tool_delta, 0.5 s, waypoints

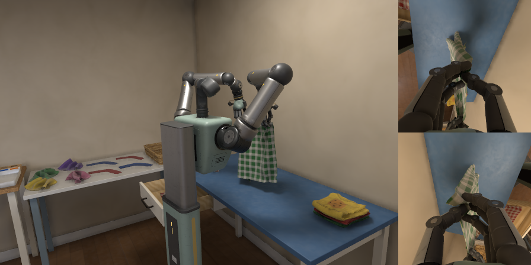R 386 287 1515, 15 98 14, -80 20 -56, 0, tips 0 -3 141, 23 4 144, 0 14 147, -23 0 142. L 272 287 1671, 19 98 10, 78 -21 59, 0, tips 0 3 142, 23 3 142, 0 -14 148, -23 -4 145. Base. Camera 1559, -1 21 98, 100 5 0

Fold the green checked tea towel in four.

R501500500500500500500t500514492i500494497m500483494r500499499 L500500500500500500500t500484491i500500500m500520492r500507496 B500500500
